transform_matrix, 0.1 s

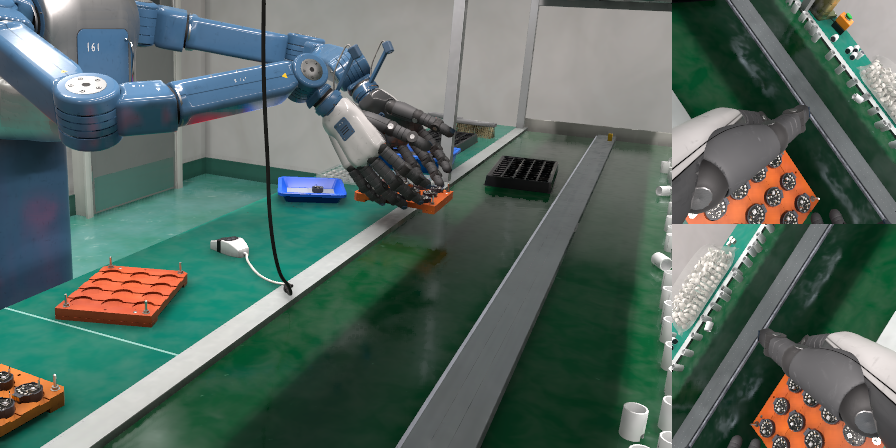R 954 43 903, 49 77 -40, 52 -63 -57, 24, tips 98 125 123, 43 165 166, 8 176 176, -27 166 168, -61 140 145. L 951 75 902, 48 -75 -45, -53 -66 53, 25, tips 97 -124 123, 43 -165 166, 8 -176 176, -27 -166 168, -61 -140 145. Camera 1416 -1419 1196, -37 88 -28, 91 40 5
right matrix: 0.695 0.525 0.492 0.954 -0.070 -0.631 0.772 0.043 0.716 -0.571 -0.402 0.903; gripper: 0.024; thumb: 0.098 0.125 0.123; index: 0.043 0.165 0.166; middle: 0.008 0.176 0.176; ring: -0.027 0.166 0.168; little: -0.061 0.140 0.145
left matrix: 0.697 -0.530 0.482 0.951 0.018 -0.660 -0.751 0.075 0.716 0.533 -0.450 0.902; gripper: 0.025; thumb: 0.097 -0.124 0.123; index: 0.043 -0.165 0.166; middle: 0.008 -0.176 0.176; ring: -0.027 -0.166 0.168; little: -0.061 -0.140 0.145

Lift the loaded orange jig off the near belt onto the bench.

right matrix: 0.698 0.538 0.473 0.912 -0.093 -0.586 0.805 0.022 0.710 -0.606 -0.359 0.906; ring: -0.025 0.153 0.174; little: -0.060 0.133 0.148
left matrix: 0.702 -0.541 0.463 0.910 0.043 -0.617 -0.786 0.028 0.711 0.572 -0.411 0.905; thumb: 0.097 -0.125 0.123; middle: 0.008 -0.177 0.176; ring: -0.026 -0.150 0.174; little: -0.058 -0.133 0.148
